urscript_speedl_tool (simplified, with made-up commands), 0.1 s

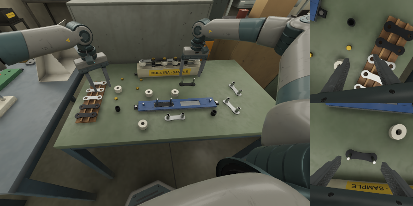R 220 450 631, 0 100 0, -100 0 -1, 106. L -281 425 485, 0 100 0, -81 0 -59, 63. Camera 533, 0 75 66, 100 0 0

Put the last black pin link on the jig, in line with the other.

right: speedl(in_tool([-0.001, 0.002, 0.043, 0.00, 0.00, 0.00]), a=5)
right: rq_move(45)
left: speedl(in_tool([0.000, 0.000, 0.000, 0.00, 0.00, 0.00]), a=5)
left: rq_move(130)
